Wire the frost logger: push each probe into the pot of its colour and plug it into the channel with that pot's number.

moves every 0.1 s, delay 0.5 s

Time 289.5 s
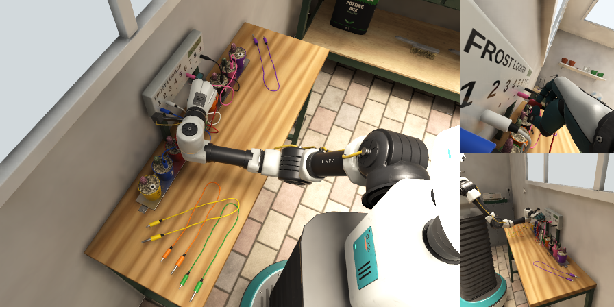C560 R474718439496563577530427562000t519535606i519556608m506545562r490544555l478542551e546718367

R501499499
hold
hold
hold
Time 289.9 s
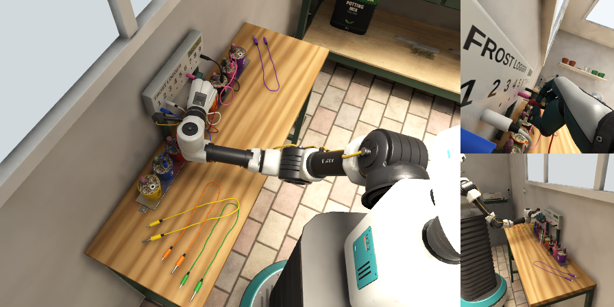C560 R474718439495563577529427562000t519535606i520556608m506545563r489543555l478542551e546718367

R498498499
R495498500
R493498501501500501500
R494498502
R497497501
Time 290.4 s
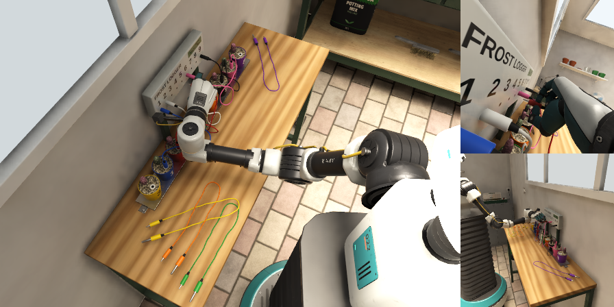C560 R474719440495563577529427562000t519535606i520556608m506545563r489543555l478542551e546718367

R499497500500500500500
hold
R501498499
hold
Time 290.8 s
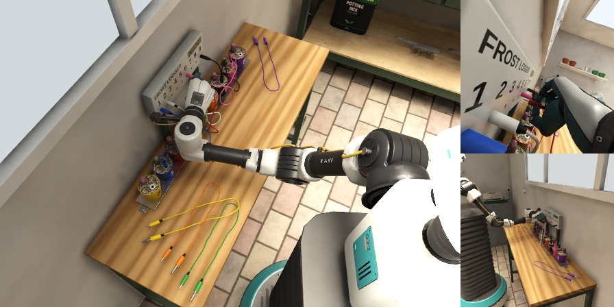C560 R471719440495563578530427561000t519535606i520556608m506545563r489543555l478542551e544717367

R499497499499502499500
R497497499499504497500
R496497500
R496498501
R497498501
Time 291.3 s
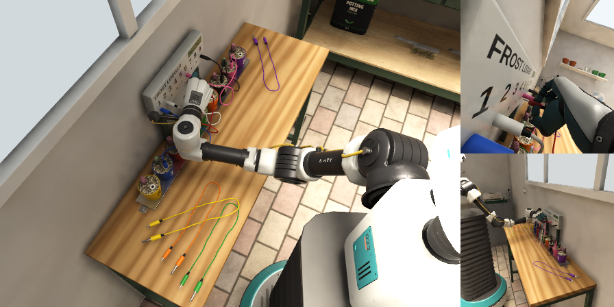C560 R471719441495563577529427562000t519535606i520556608m506545563r489543555l478542551e543717367

R498498500
R499498500
Rt500508497i501491494
hold
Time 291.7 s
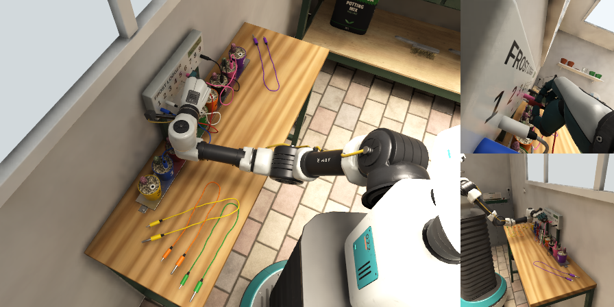C560 R469718441499564577530427561000t519535606i520556608m506545563r489543555l478542551e539715366

hold
R499498498500501501500t501509495i502490493
R498497498t501510495
R497498499500501501500t501511495i502488493
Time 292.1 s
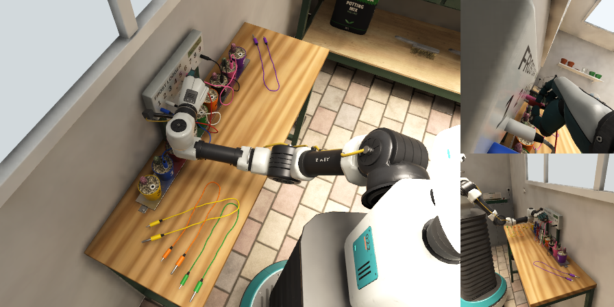C560 R469718442499564577530427561000t519535606i519556608m506545563r489543555l478542551e538715366

R498499500t502513494i503487492
R497499500t502515493i502484490
R496499499t502517491i502482487
R496498500t502515492i503485489
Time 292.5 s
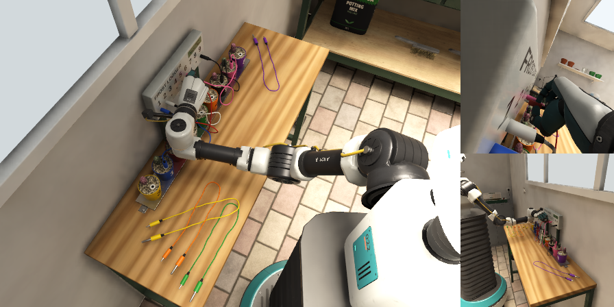C560 R468718441499564577531427561000t519535606i519556607m506545563r489543555l478542551e537714366

R496498500t503517490i504482487
R495499500t503519488i504480485
R494499501t503521486i505479483
R492499502t504523484i506477481
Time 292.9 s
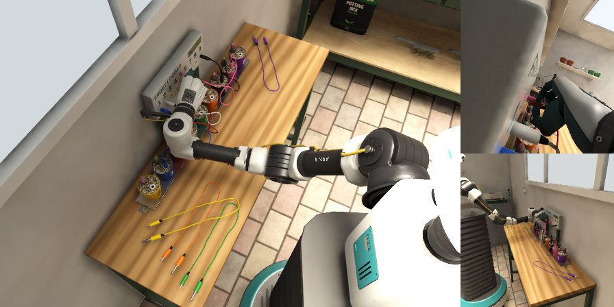C560 R467718442500564577532427561000t519536606i519556608m506545563r489543555l478542551e535713366

R491499502
R492499501
R491499501t505523485
R491499501
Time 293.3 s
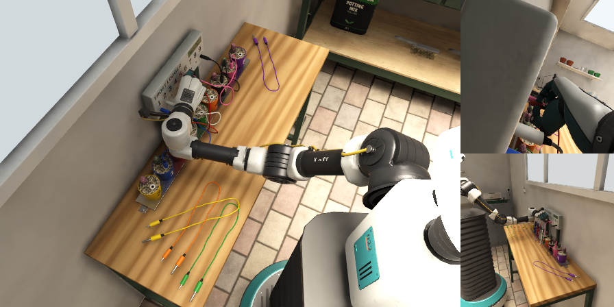C560 R466718442500564577532427561000t518536606i519556608m506545563r489543555l478542551e534712365

Rt504523484
hold
hold
R497498500t504518489i504481487
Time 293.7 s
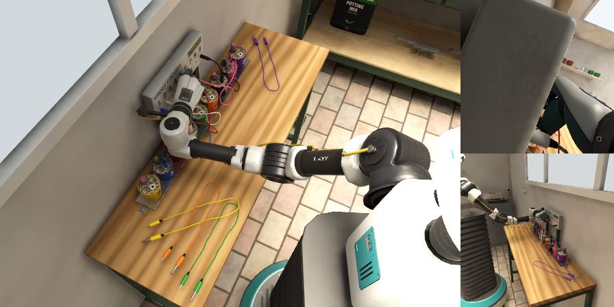C560 R465718443500564577532427561000t517536606i518557608m506545563r489543555l478542551e532711365

R500498499500500500500t502506497i501493497
R501498499t501499500i500501500
Rt501496500i500503500
Rt500494501i499505499
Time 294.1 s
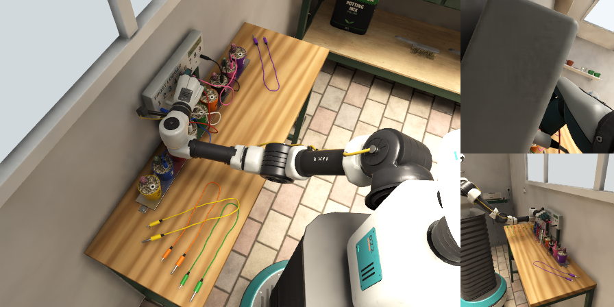C560 R465718443500564577532427560000t515537606i518557608m506545563r489543555l478542551e532711365

R501498498t501491502i499508499m500499505r500498504l500498504
R504495494t501495500i499507499m500499506l500499503
R508492488i500503500m500500506r500498506l501498506
R510489484t501501499m500500506r500499503l500500503
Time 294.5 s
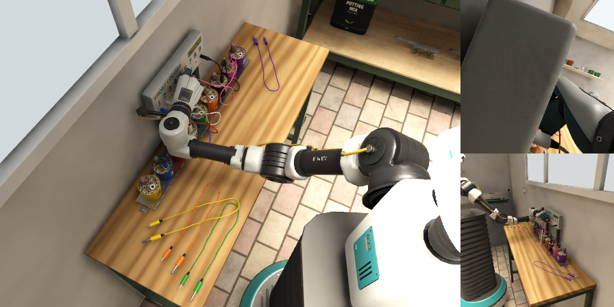C560 R465718443499564577532427561001t515536606i518558609m506545563r489543555l478542551e533712366

R511488482i500499500m500500505l500500503
R518488479r500500502l500500502
R525489476m500500502
R529492478r500500502
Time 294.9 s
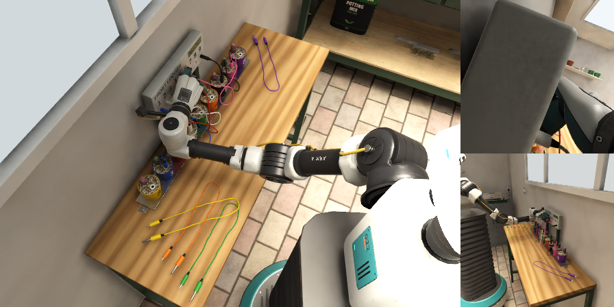C560 R465718442500564577532427561012t516528607i517566608m506544568r490542559l478541554e534713365

R528496483r500500502l501500501
R517498491r500500502
hold
R500498499r500499501l500499501
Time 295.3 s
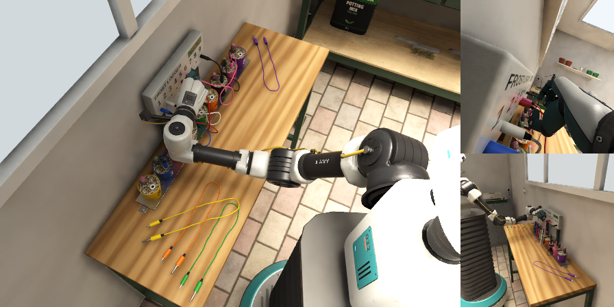C560 R471713434500564577532427561011t517529606i517566608m506544573r490541563l478540558e542718363

hold
hold
Rl501500500
B499503503
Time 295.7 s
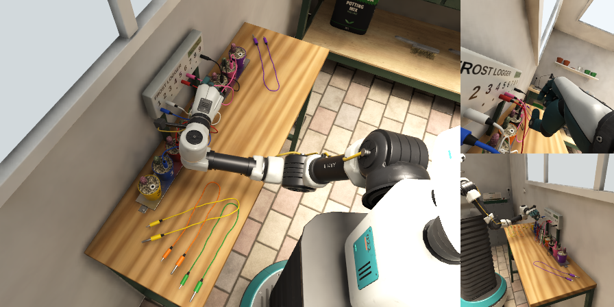C560 R481712428499564577532427561011t517529606i517566608m506544574r490541565l478540559e549721363

B496512512
B491523524
B486534535
R503495493501500501500 B483542543
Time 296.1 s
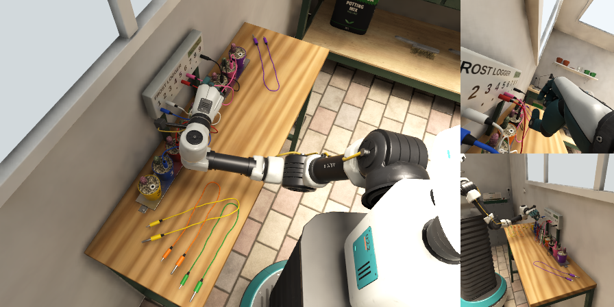C560 R480712428500564577532427561011t517529606i517566608m506544574r490540566l478539560e548721363

B481546547
B481544546
B483540542
B486534535
